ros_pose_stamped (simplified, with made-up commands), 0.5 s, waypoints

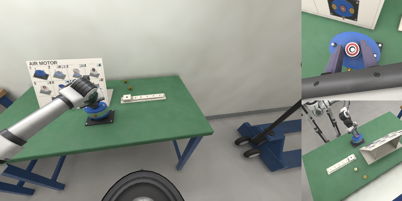R 715 226 131, 54 25 -80, 43 -90 0, 35. Camera 252 -13 545, 72 -12 -69, -16 -99 0
pose: {position: {x: 0.7146, y: 0.2256, z: 0.1309}, orientation: {x: -0.927, y: -0.207, z: -0.306, w: 0.068}}
gripper: {position: 0.0355}

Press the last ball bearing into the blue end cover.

pose: {position: {x: 0.7147, y: 0.2256, z: 0.1440}, orientation: {x: -0.928, y: -0.207, z: -0.302, w: 0.070}}
gripper: {position: 0.0137}
